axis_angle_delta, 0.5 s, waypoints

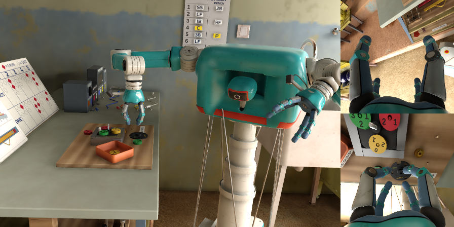R 392 -336 85, 0 0 -100, -99 16 0, 37, tips 0 -26 123, 25 0 123, 0 25 124, -26 0 124. L 391 213 184, 53 -50 -68, -62 -78 9, 126, tips 0 73 123, 73 0 123, 0 -73 123, -73 0 123. Base. Camera 1251 311 431, -84 -47 -28, -50 86 5

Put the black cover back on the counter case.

right position: -2.3 1.0 -2.0; rotation: 0.57 0.78 -0.26 0.3; gripper: 3.8; thumb: 0.0 0.0 0.0; index: 0.0 0.0 0.0; middle: 0.0 0.0 0.0; ring: 0.1 0.0 0.0
left position: 0.0 0.0 0.0
base: 0.0 0.0 0.0
